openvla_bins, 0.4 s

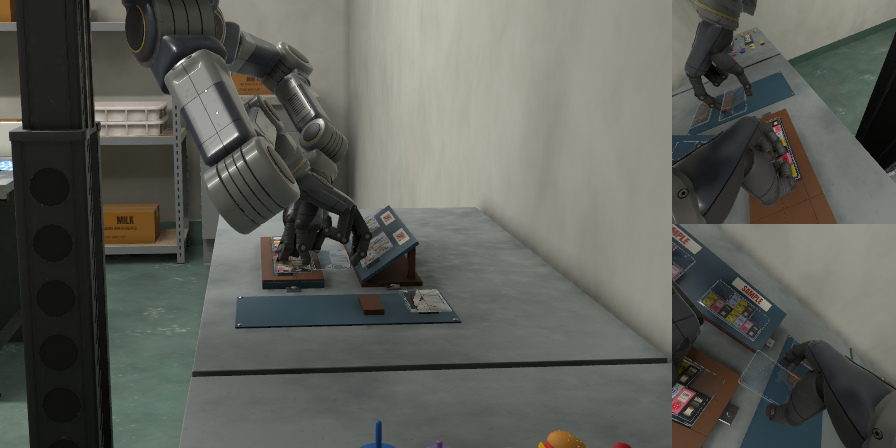R -9 50 1534, 0 98 19, 100 -2 8, 58, tips 15 10 124, 24 84 126, 7 83 126, -10 41 59, -21 41 53. L -94 63 1697, -34 93 15, -11 -20 97, 4, tips 17 -32 107, 18 -59 108, 7 -43 74, -10 -40 66, -21 -39 59. Base. Camera 407, 0 -98 -19

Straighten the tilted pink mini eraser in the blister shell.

128 128 128 128 128 128 116 128 128 128 128 128 128 128 128 128 128 128 128 128 128 128 128 123 127 128 128 128 0 128 124 127 129 131 126 128 128 125 128 128 125 129 128 126 128 128 128
